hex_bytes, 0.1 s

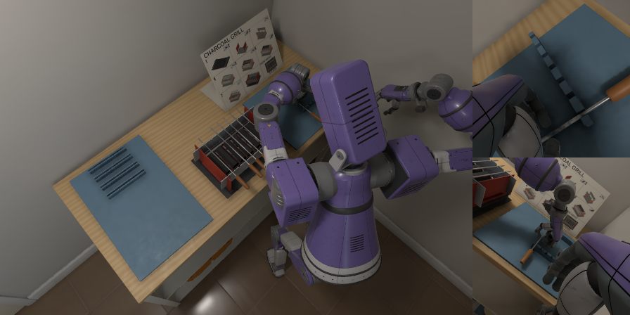R 575 969 714, 0 100 0, -75 0 66, 28, tips 15 25 124, 23 69 125, 6 68 125, -10 40 66. L 307 1198 911, -25 94 -24, -67 -35 -65, 8, tips 18 -31 107, 18 -64 108, 6 -44 74, -10 -40 66. Base. Camera 1222, 1 89 46, 100 -1 0

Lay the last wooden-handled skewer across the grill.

800800800800800800B54800800800800800800800800800800800800800800800800800800EDF8007DF80080781F801800800800800800800800800800
